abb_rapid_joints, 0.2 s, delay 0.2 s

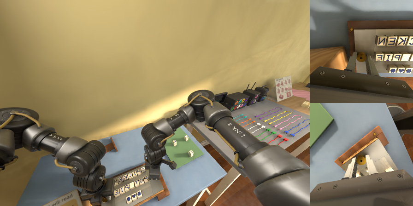R joints 91 6 -113 116 -69 -9 120, 391 -65 57, 0 0 -100, -98 22 0, 27. L joints 93 19 -119 134 -68 -17 -160, 340 173 58, -1 2 -100, -3 -100 -2, 27. Torso joints 808. Base. Camera 138 -16 666, 83 -16 -54, -19 -98 0
T_ROB_R: MoveAbsJ [91.2,6.4,-112.9,115.7,-68.7,-8.6,120.2], vmax, fine, tool0;
T_ROB_R: g_MoveTo 26.7;
T_ROB_L: MoveAbsJ [92.6,19.3,-119.2,134.3,-68.3,-16.8,-160.2], vmax, fine, tool0;
T_ROB_L: g_MoveTo 26.9;
Set_torso [808.5];
Set_base [0.0,0.0,0.0];

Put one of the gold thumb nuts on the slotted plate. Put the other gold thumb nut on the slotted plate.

T_ROB_R: MoveAbsJ [91.5,6.3,-113.4,115.6,-68.2,-8.4,110.4], vmax, fine, tool0;
T_ROB_R: g_MoveTo 41.7;
T_ROB_L: MoveAbsJ [92.5,19.1,-119.2,134.2,-68.6,-16.5,-150.1], vmax, fine, tool0;
T_ROB_L: g_MoveTo 41.9;
